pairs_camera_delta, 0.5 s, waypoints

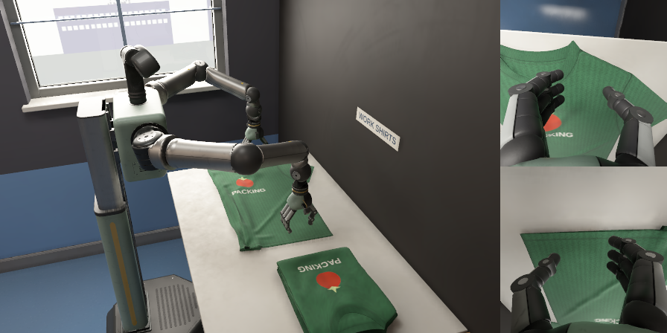R 188 219 1635, 3 87 49, -96 16 -22, 75, tips 0 -47 145, 23 45 147, 0 46 147, -23 46 147. L 25 -69 2144, 3 87 50, 96 -15 21, 61, tips 0 40 145, 23 -38 147, 0 -38 147, -23 -38 147. Base. Camera 1874, -2 -87 -49

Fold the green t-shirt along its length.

R: position x=+38 y=+19 z=+22 rotation rx=-0.3 ry=-0.2 rz=+0.3 grip=+1 thumb thumb_x=+0 thumb_y=+0 thumb_z=+0 index index_x=+0 index_y=+0 index_z=+0 middle middle_x=+0 middle_y=+0 middle_z=+0 ring ring_x=+0 ring_y=+0 ring_z=+0 | L: position x=+40 y=+20 z=+24 rotation rx=-0.3 ry=-0.2 rz=+0.2 grip=+1 thumb thumb_x=+0 thumb_y=+0 thumb_z=+0 index index_x=+0 index_y=+0 index_z=+0 middle middle_x=+0 middle_y=+0 middle_z=+0 ring ring_x=+0 ring_y=+0 ring_z=+0 | base forward=+0 left=+0 turn_left=+0.0
